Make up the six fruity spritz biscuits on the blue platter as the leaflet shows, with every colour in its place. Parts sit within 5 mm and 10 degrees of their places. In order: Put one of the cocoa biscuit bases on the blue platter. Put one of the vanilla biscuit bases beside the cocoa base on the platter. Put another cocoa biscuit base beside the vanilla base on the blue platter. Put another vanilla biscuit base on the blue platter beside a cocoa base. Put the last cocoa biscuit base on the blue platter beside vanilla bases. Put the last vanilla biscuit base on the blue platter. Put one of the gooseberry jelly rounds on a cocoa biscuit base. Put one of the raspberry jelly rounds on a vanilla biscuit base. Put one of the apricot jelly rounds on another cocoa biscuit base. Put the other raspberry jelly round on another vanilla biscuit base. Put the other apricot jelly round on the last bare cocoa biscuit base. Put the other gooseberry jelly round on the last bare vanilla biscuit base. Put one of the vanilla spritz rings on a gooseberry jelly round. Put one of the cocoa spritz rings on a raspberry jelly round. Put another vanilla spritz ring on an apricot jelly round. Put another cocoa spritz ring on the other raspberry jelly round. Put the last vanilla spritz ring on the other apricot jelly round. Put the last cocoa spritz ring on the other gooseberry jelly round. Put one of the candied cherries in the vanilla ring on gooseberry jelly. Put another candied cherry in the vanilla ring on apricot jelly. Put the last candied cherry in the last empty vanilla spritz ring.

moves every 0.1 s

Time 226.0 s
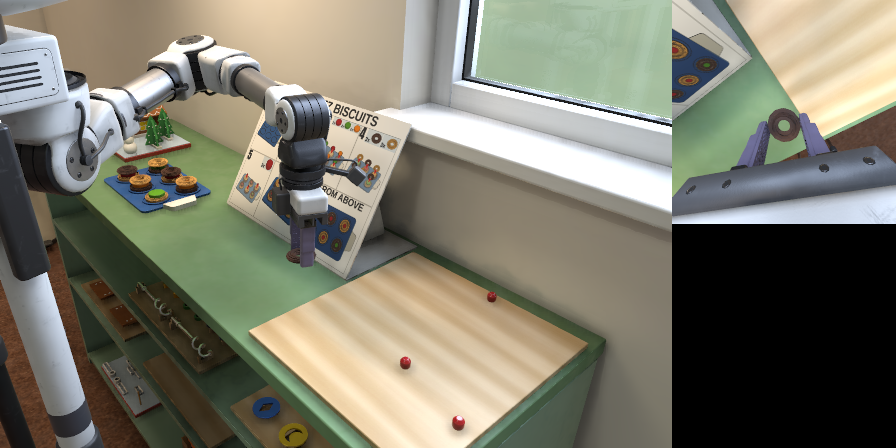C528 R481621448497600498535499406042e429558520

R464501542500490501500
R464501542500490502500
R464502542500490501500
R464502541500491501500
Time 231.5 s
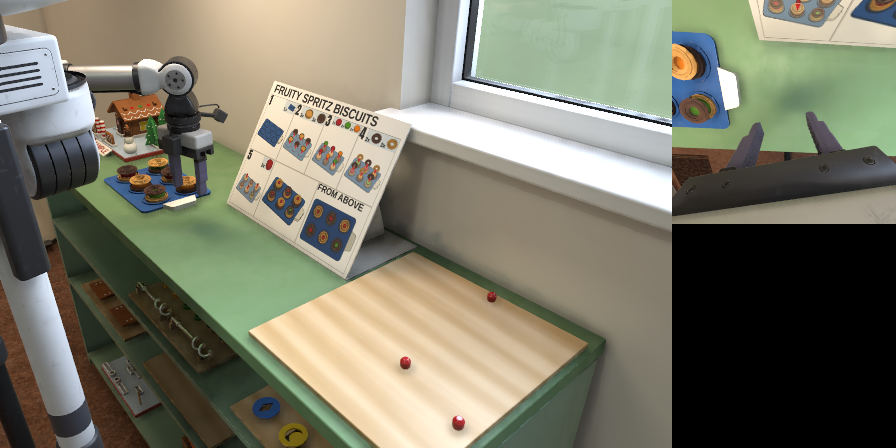C528 R424622514498600498581501442060e336565505

R539500458499508500500
R539499458499508500500
R539500458499508500500
R539500458499509500500
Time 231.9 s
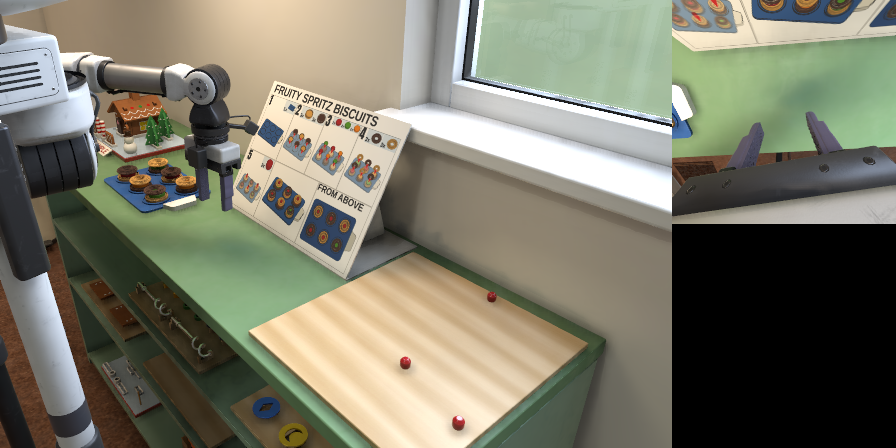C528 R440622496497600498574501433060e355562518

R539500458499509499500
R539500459500508499500
R539500458500508500500
R539500458499508500500
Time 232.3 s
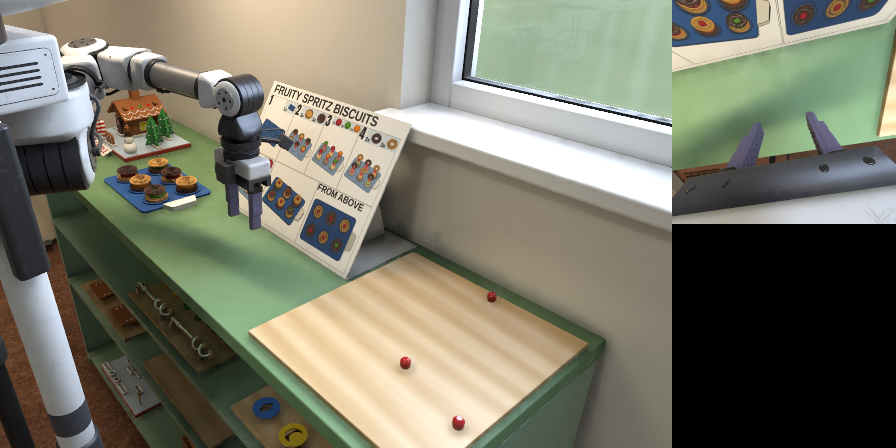C528 R457622477496600498565501424060e383560526

R538500458499508499500
R537500458500508499500
R538500458500508499500
R538500457500508499500
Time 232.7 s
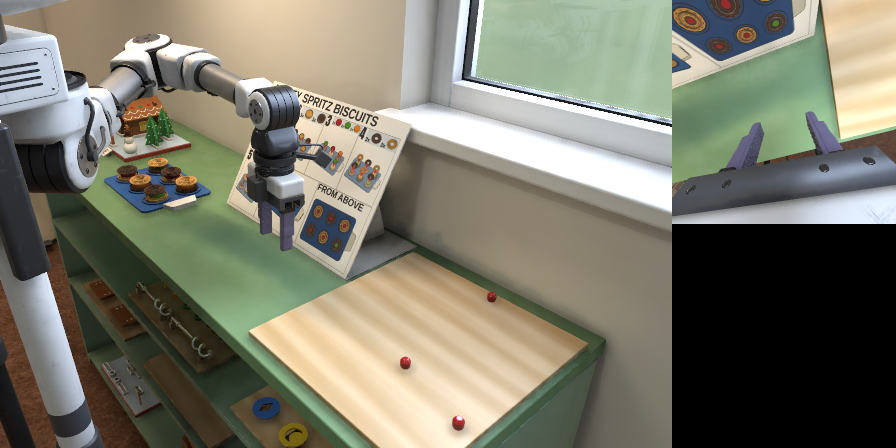C528 R473622459496600498555500417060e413558525

R538500457500508499500
R538500458500509499500
R538501458500509499500
R538501458500508499500
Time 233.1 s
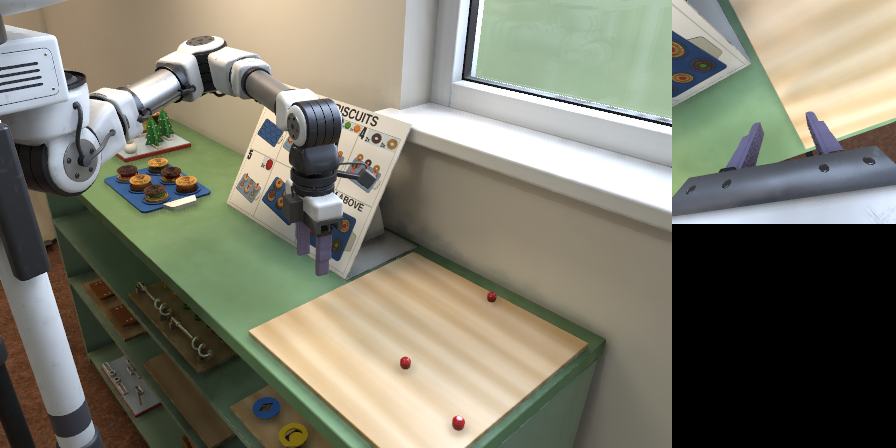C528 R489622440497600499544500410060e440558515

R538501458500508499500
R537501458500509498500
R537503457500509498500
R537504457500509499500
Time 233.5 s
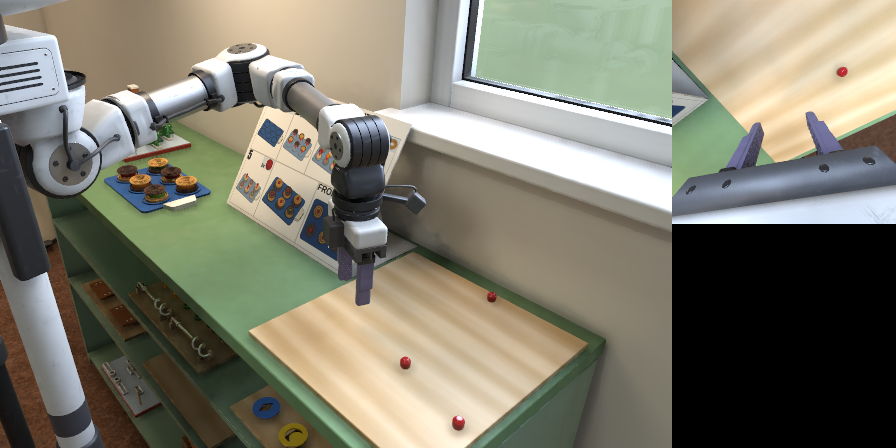C528 R505623422498600500532500405060e460559499

R536507459500509499500
R534510461500508498500
R527512468500505498500
R518511479500503499500
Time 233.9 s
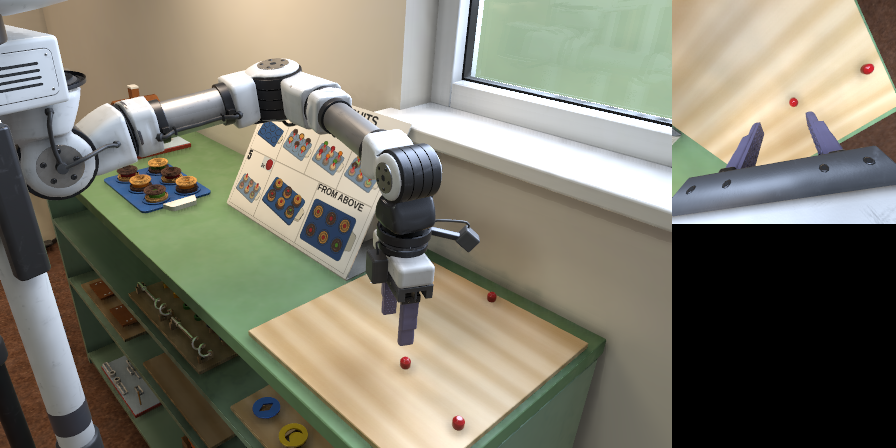C528 R519627405499600500522500402060e474562482

R510507490
R504503497
R501501500
hold
hold
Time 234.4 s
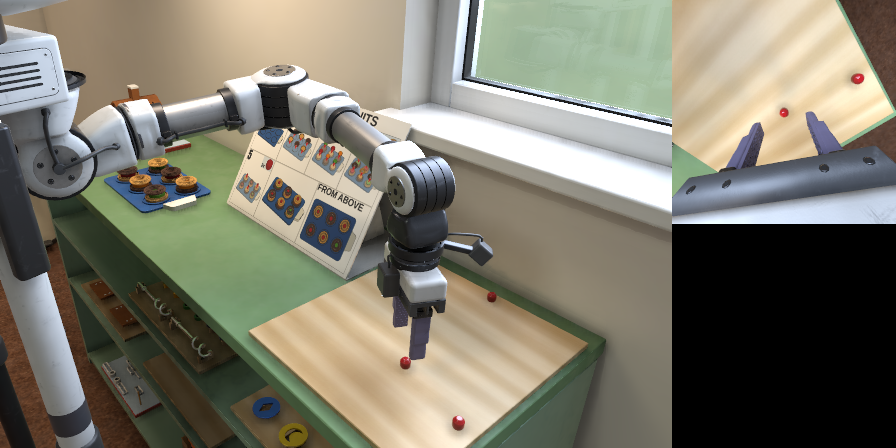C528 R521629402500600500521500402060e475563479

R500510500499500500466
R499520500
R499522501500500499500
R500517501
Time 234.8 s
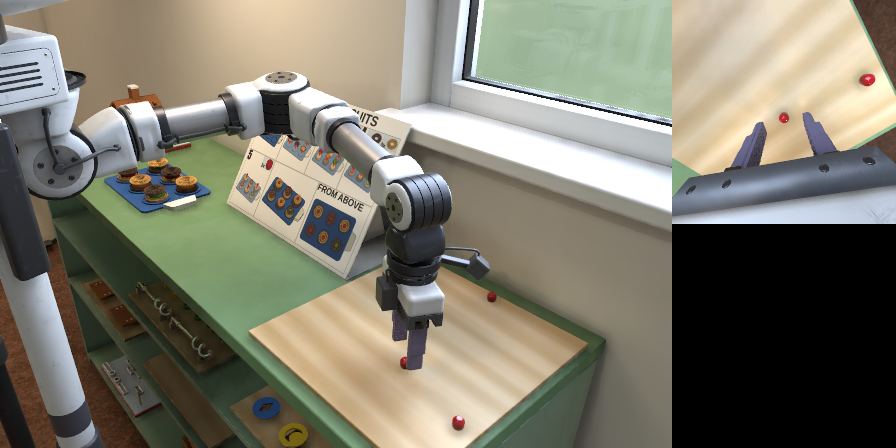C528 R521635402500600499521499402044e475566479

R500511500
R500507500
hold
R500501500
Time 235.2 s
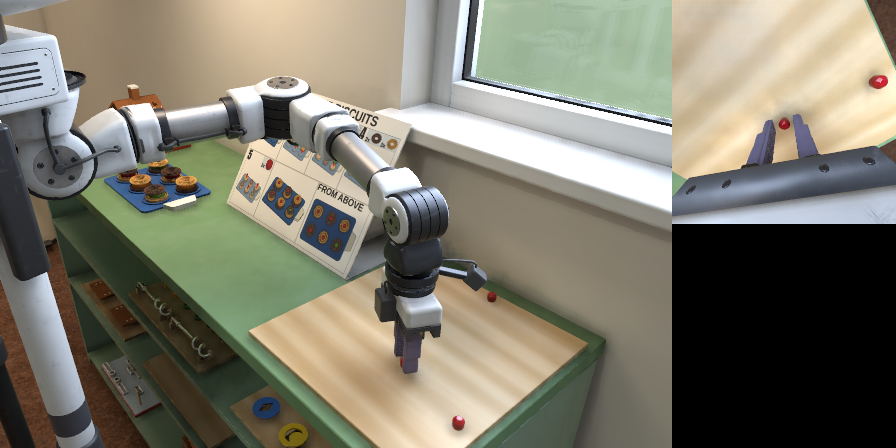C528 R521639402500600499521499402026e476568479

hold
hold
R500500500500500500497
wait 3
R500500500500500500497
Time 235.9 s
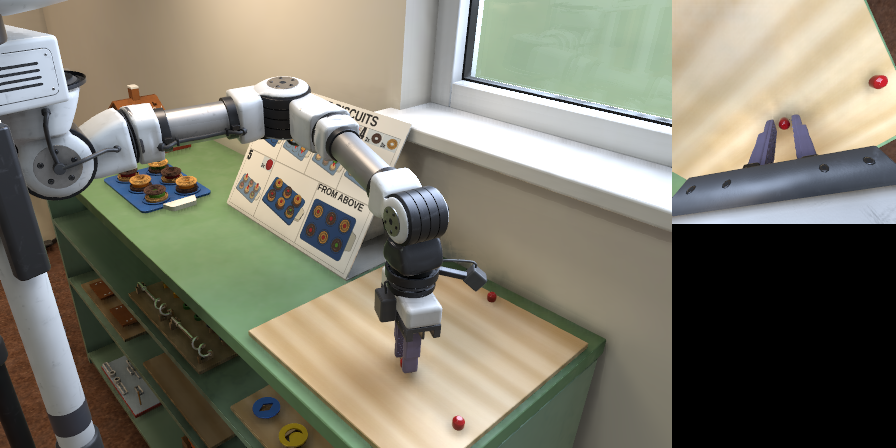C528 R521639402500600499521499402020e476568479

hold
R500500500500500500497
hold
R500500500500500500497
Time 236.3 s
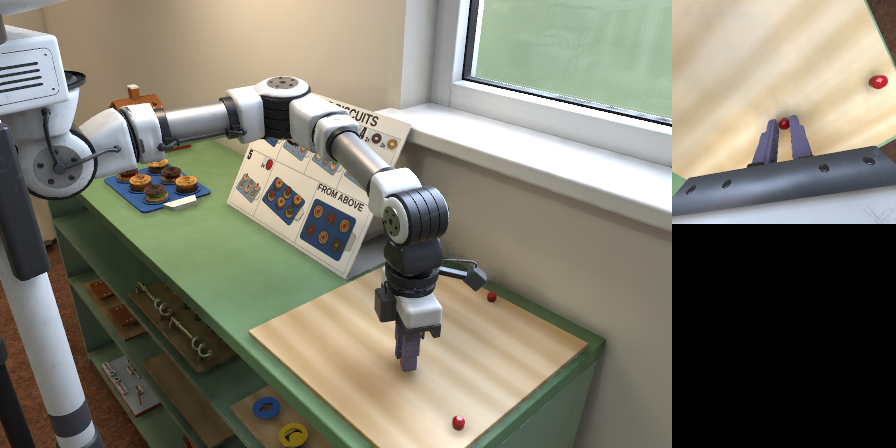C528 R521639402500600499521499402015e476568479

hold
R500500500500500500497
hold
R500495500
R500487500
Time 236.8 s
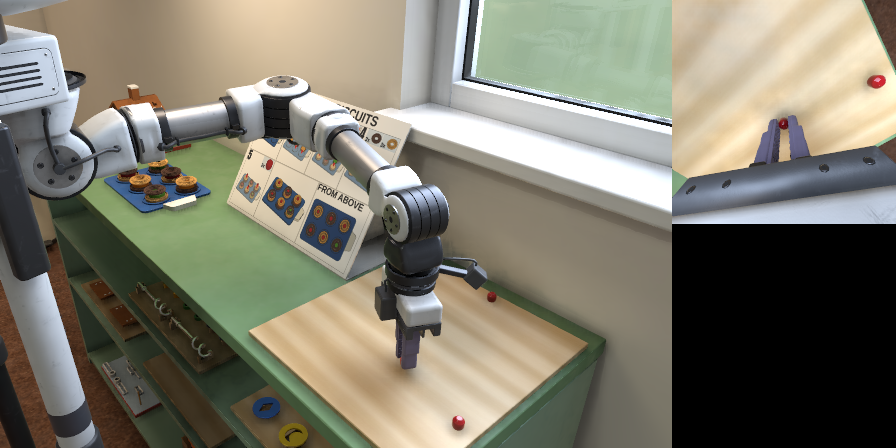C528 R521637402500600499521499402014e476568479

R496477505501499500500
R489471514501497500500
R481472525500495501500
R474478535500494501500
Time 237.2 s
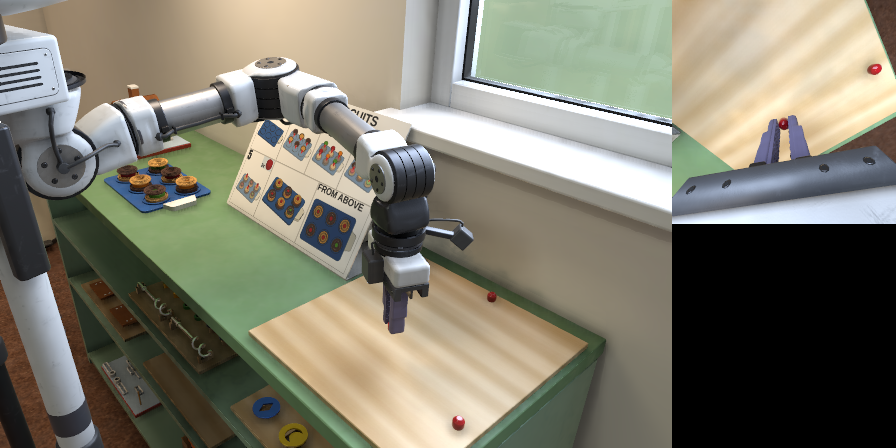C528 R515626410500600500526500403014e471561485

R470484541500493500500
R468489543500492500500
R467492543500492501500
R467495544500492501500
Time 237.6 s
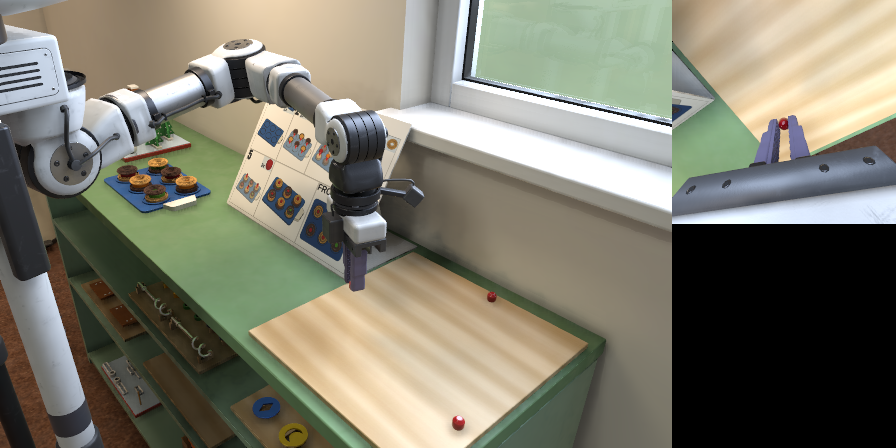C528 R502621429500600500537500407014e456557503

R467496544500492501500
R467497544500492500500
R467499544500492500500e448503530
R467499544500492501500
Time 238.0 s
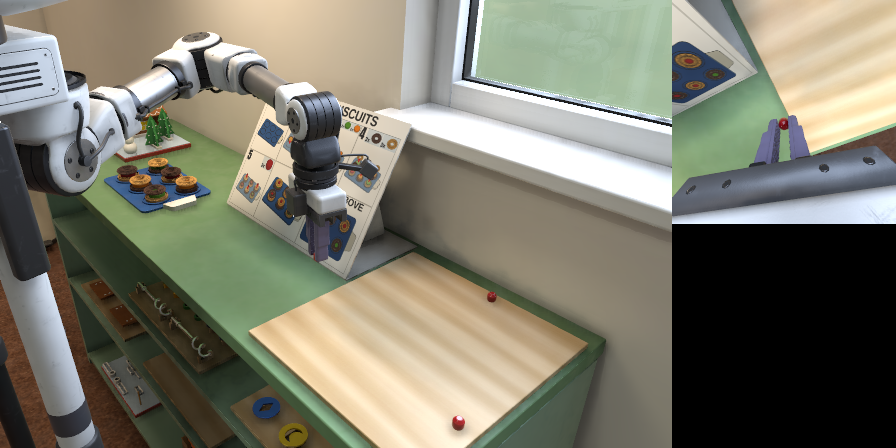C528 R488620448501600500547499412014e435556517

R467500544500492501500
R467500544500493501500
R467501544500493501500
R467501544500492501500
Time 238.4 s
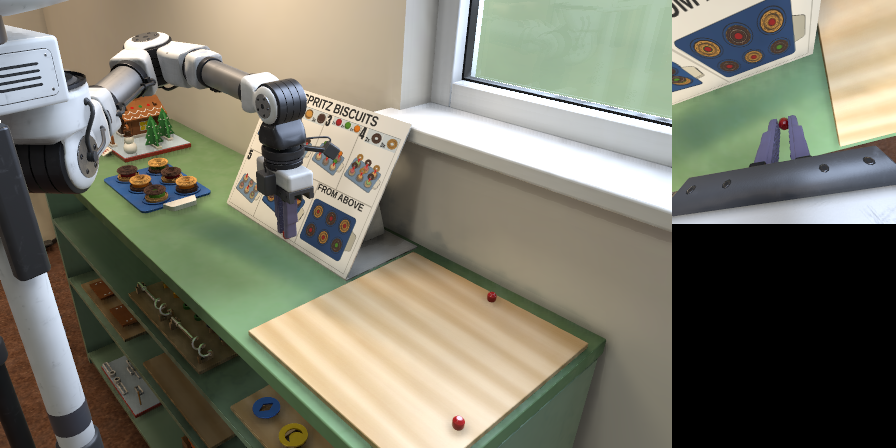C528 R474620467500600500557499418014e410557526

R467501544501492500500
R466501543501492500500
R466501543500492501500
R467501544500492501500
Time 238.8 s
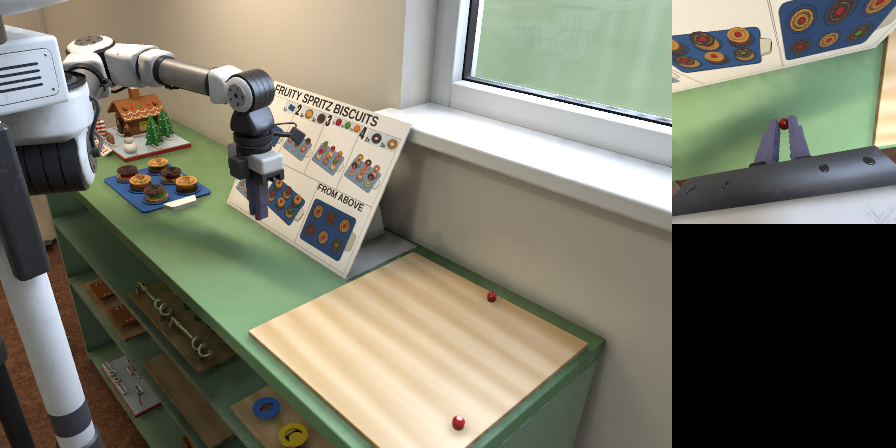C528 R459621486500600500566500425014e382559526

R468501544500492500500
R467501544501492500500
R467501544501492501500
R467501544500492501500
